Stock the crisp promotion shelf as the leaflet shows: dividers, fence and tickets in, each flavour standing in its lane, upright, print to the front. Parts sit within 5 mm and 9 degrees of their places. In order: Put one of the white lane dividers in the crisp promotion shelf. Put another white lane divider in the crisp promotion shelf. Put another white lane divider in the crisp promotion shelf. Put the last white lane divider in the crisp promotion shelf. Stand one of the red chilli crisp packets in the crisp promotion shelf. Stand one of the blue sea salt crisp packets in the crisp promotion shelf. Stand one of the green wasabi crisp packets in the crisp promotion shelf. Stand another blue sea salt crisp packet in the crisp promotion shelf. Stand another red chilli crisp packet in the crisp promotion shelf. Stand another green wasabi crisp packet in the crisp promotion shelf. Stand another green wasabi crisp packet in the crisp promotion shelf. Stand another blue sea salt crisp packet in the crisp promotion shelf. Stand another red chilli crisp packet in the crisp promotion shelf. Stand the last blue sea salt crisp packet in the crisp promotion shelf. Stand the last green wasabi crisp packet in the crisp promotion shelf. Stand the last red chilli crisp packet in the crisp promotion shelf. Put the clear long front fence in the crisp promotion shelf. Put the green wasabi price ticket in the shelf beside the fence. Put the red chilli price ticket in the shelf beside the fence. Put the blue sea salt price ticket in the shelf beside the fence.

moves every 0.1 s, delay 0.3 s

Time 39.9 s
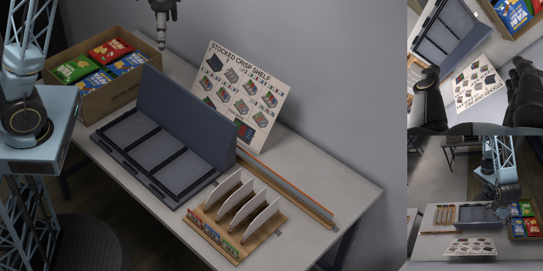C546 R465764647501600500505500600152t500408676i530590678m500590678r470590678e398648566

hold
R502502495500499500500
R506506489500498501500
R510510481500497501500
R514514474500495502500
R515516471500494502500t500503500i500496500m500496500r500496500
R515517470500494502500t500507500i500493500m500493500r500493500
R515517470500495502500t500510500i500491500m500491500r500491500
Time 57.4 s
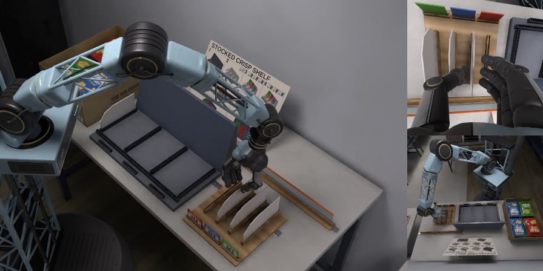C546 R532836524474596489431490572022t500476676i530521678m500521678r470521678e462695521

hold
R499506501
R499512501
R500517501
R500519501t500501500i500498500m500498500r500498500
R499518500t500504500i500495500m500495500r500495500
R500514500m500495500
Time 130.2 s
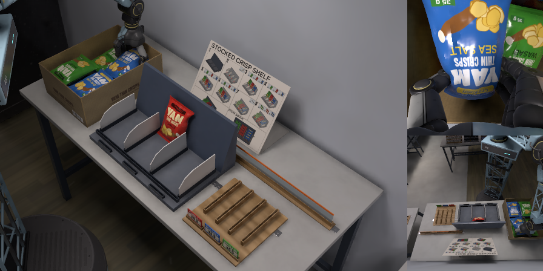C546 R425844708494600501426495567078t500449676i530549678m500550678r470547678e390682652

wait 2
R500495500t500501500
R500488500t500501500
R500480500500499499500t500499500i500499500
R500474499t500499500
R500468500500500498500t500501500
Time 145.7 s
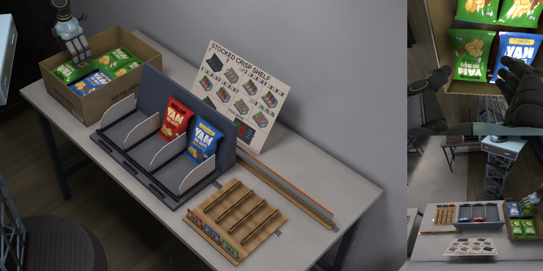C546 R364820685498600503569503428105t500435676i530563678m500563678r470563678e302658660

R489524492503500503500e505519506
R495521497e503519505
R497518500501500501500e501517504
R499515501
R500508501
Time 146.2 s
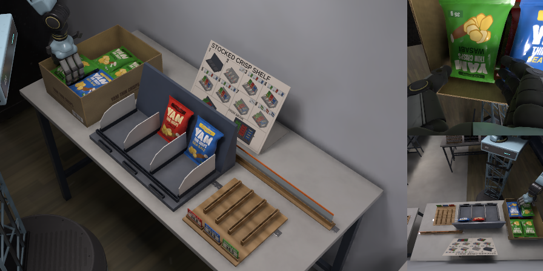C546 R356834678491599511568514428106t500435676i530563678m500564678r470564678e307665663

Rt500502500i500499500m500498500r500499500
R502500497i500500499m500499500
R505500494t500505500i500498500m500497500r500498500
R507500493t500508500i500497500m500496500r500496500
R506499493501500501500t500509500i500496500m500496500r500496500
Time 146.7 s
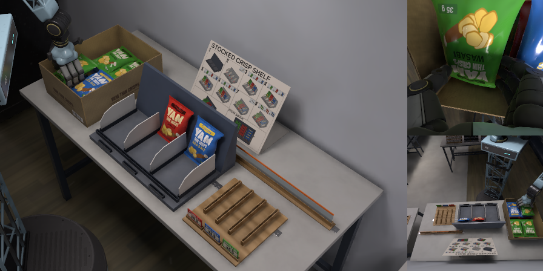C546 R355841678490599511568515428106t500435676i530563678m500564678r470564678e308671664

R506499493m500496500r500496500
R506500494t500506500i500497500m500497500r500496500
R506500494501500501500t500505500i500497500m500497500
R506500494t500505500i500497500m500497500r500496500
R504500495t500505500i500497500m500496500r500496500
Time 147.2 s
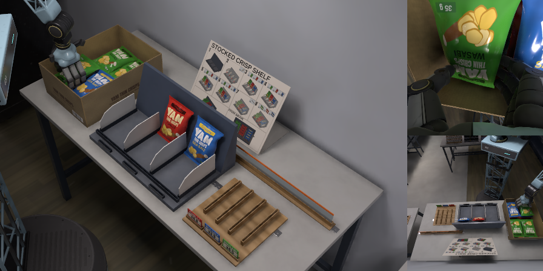C546 R358841675489599512568516428093t500442676i530559678m500559678r470560678e310672665

R501500498500501501500t500507499i500495500m500495500r500494500
R499499500502501503500t500505500
R500497500505500505500t500503500m500497500r500497500
R501496499506500506500t500499500i500501500m500499500r500501500
R500496500506500505500t500498500i500499500r500499500
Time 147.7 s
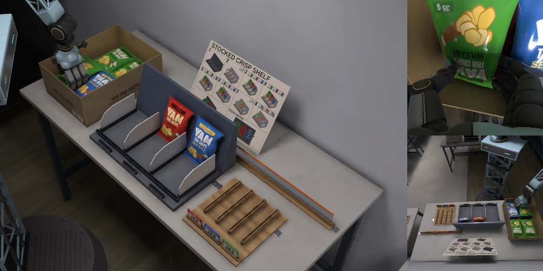C546 R360841673488598513567518428083t500447676i530554678m500554678r470554678e312672665

R498497501t500493500i500504500m500504500r500504500
R498499502500500500500t500497500i500501500m500501500r500500499
R498500503498500499500t500495500i500504500m500504500r500503500
R498501503498500498500t500498500i500502500m500501500r500501500
R497501502498500498500t500495500i500504500m500504500r500505500
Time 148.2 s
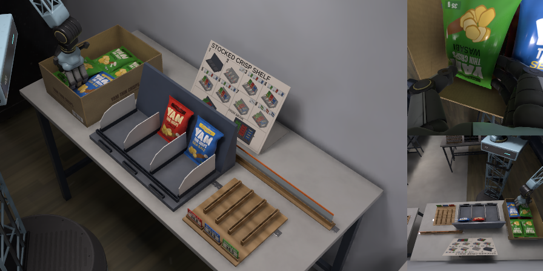C546 R360839673480596522566529430082t500447676i530553678m500552678r470553678e318672666

R497500502498500498500t500498500i500501500m500501500r500501500
R497500503t500495500i500503500m500504500r500504500
R498501503498500498500t500498500i500501500m500502500r500501500
R498501502498500498500t500495500i500504500m500505500r500505500
R497500502498500498500t500499500i500501500m500501500r500501500
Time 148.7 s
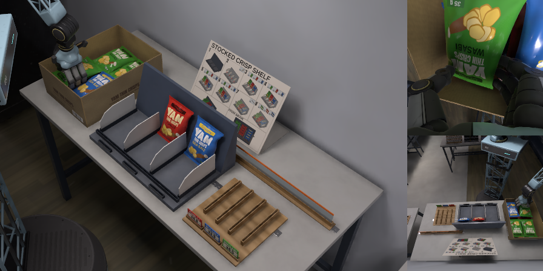C546 R358839675483597518566525429091t500442676i530557678m500556678r470556678e315671665

R497500502498499498500t500496500i500504500m500504500r500504500
R498500502498499498500t500493500i500506500m500506500r500506500
R499500501499500499500t500490500i500510500m500510500r500510500
Rt500488500i500511500m500511500r500511500
R500500500t500490500i500509500m500509500r500510500
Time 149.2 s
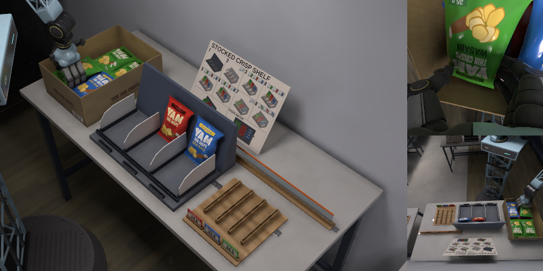C546 R357840676486598515567520429098t500439676i530560678m500560678r470560678e312671665

Rm500506500r500506500
hold
hold
hold
hold
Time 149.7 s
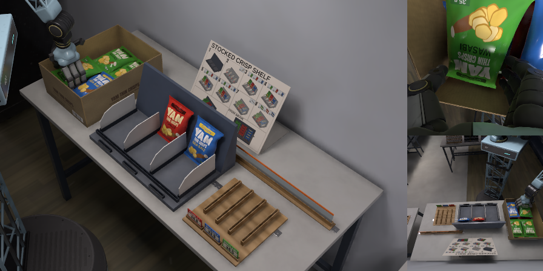C546 R357840677487598514567519429125t500425676i530573678m500573678r470573678e311670665

hold
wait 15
R501502501498502498500
R501505502495505497500
R501506503494505496500
R502505503494505496500
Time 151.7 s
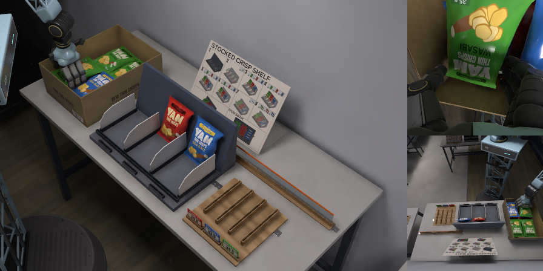C546 R357840677488598513567518428127t500424676i530574678m500574678r470574678e311670665

R501505503495505496500
R501505503495505495500
R501506503495505495500
R501505503495505496500t500503500i500499500m500499500r500499500
R502503501497503498500i500501500m500501500r500500499
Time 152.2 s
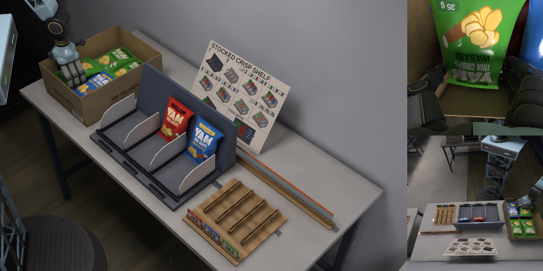C546 R358843678495600505561507421127t500424676i530574678m500574678r470574678e309672665

R502501499499501499500t500506500i500499500m500499500r500498500
R502500498t500502500i500498500m500498500r500498500
R501499498t500503500i500496500m500496500r500495501
R501499498i500496500m500496500r500495500
R501500498i500496500m500496500r500495500
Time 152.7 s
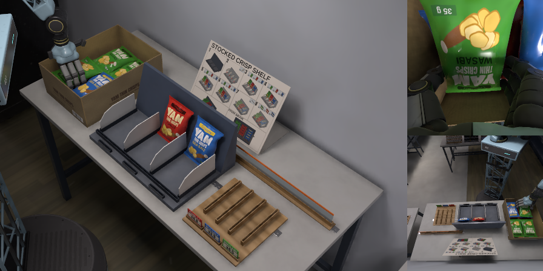C546 R359845679500600498556498417124t500427676i530573678m500574678r470573678e305675665

R501500498t500502500i500496500m500496500r500496500
R501500498t500504500i500496500m500496500r500495500
R501499498i500496500m500496500
R501499498t500504500i500496500m500496500r500495500
R501498498t500507500i500496500m500496500r500495500
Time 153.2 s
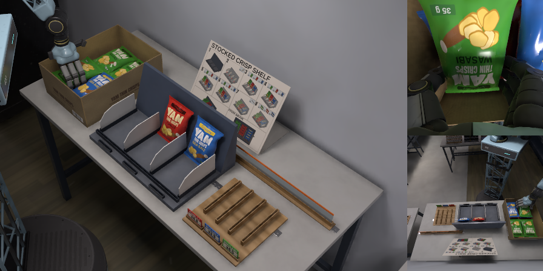C546 R359845678500600498556498417116t500429676i530567678m500568678r470567678e305675665

R502498498t500505500i500496500m500495500r500495500
R502499498t500507500i500496500m500495500r500495500
R501499498t500509500i500496500m500494500r500495500
R501499498t500509500i500496500r500495500
R501499498i500496500m500495500r500495500
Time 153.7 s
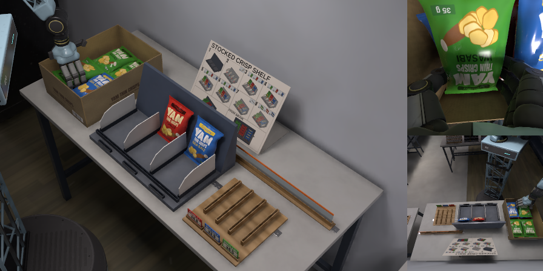C546 R360844677501600498556498417104t500435676i530561678m500562678r470560678e305674665

Rt500501500i500496500m500495500
Rt500501500i500496500
R500499500t500502500
Rt500504500
Rt500502500r500498500
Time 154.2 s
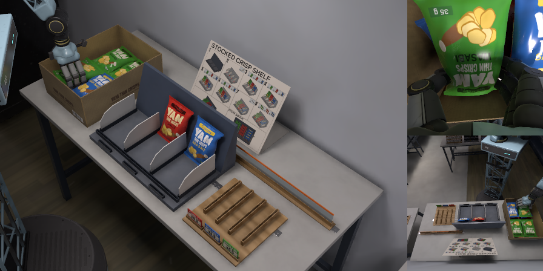C546 R360844677500600498556498417092t500441676i530556678m500556678r470555678e306674665

Rt500505500i500497500m500497500r500496500
Rt500508500i500495500m500494500r500494500
hold
Ri500495500m500495500r500495500
Rm500496500r500496500
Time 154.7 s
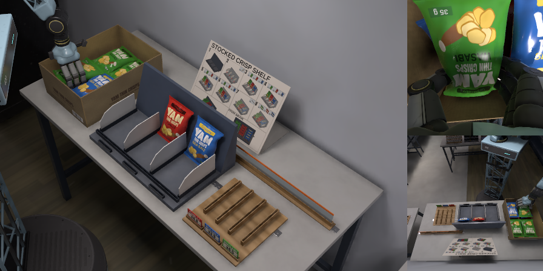C546 R360844677500600498556498417088t500443676i530554678m500554678r470554678e306674665

hold
Rt500502500i500497500m500497500
Rt500501500
hold
hold
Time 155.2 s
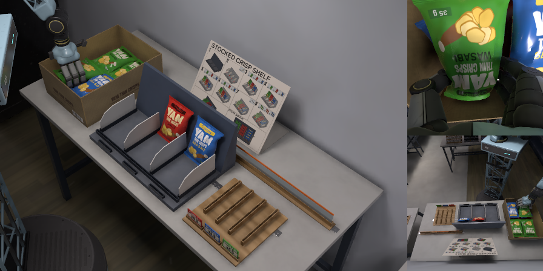C546 R360844677500600498556498417077t500448676i530549678m500549678r470548678e306674665

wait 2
R500495499
R500488499i500499500m500499500
R500480500t500501500
R500474500
R500468500501500500500t500500499
R500464500
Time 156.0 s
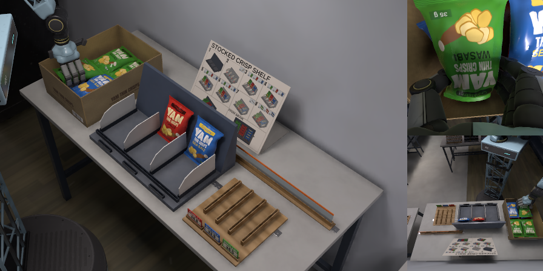C546 R360841677500600498556498417077t500448676i530548679m500548678r470547678e306672664

R500466499501500501500
R500472499501500501500t500501501e496476491
R500479500501500500500t500501501
R500486500
R500493500
